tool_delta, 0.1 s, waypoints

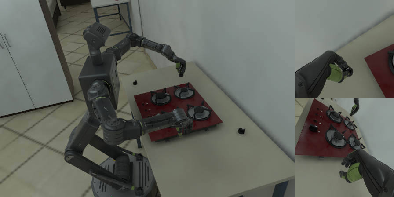R 79 878 943, 0 100 0, 30 0 95, 19, tips 16 30 124, 21 63 126, 4 64 126, -13 65 122, -28 66 109. L 153 881 1609, 0 100 -1, -93 0 -37, 7, tips 15 -35 124, 21 -57 126, 4 -57 126, -13 -52 122, -28 -54 109. Base. Camera 983, -6 56 83, 99 11 0

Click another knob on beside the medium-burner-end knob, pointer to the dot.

R500498500500500500499t500500499i500500500m500500499r500500500l500500500 L502501499500500499493t500486495i500509497m500505498r500500500l500500500 B489438589
